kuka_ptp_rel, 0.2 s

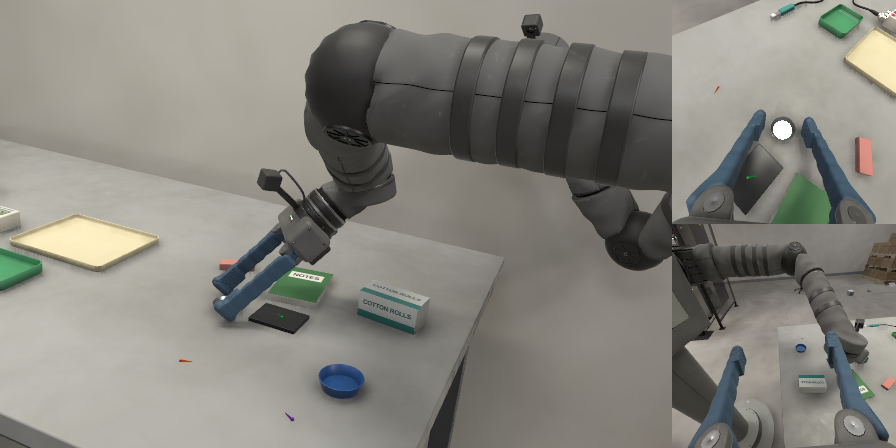R joints 34 14 -4 114 -121 124 -84, 424 -43 282, -18 94 -28, 97 22 11, 124. L joints 92 17 -121 83 -156 101 96, 667 213 24, 46 54 -71, 77 -64 0, 58. Camera 98 759 436, 55 -76 -35, -79 -61 9

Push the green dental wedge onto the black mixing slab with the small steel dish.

L: PTP_REL {A1 3.50, A2 1.08, A3 1.88, A4 3.13, A5 3.15, A6 2.06, A7 -2.30}
